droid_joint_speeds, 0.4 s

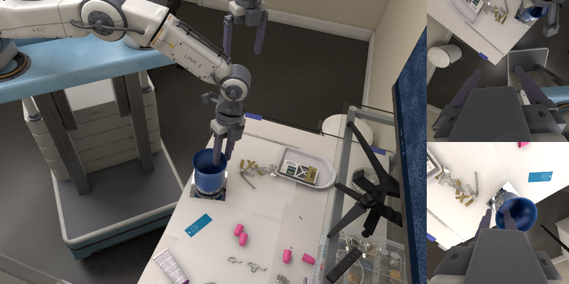R joints -55 69 54 -6 60 47, 626 267 94, 4 -9 -99, 18 -98 10, 28. L joints 48 1 132 0 48 -48, 467 391 296, 0 0 -100, 0 -100 0, 80. Torso joints 732. Camera 1134 -16 808, -60 30 -75, 41 91 3

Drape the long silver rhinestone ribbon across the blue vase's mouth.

[0.08, -0.56, 0.61, -0.01, -0.06, -0.07, 0.65, 0.00, 0.01, 0.01, 0.00, -0.02, 0.02, 0.06, 0.000]
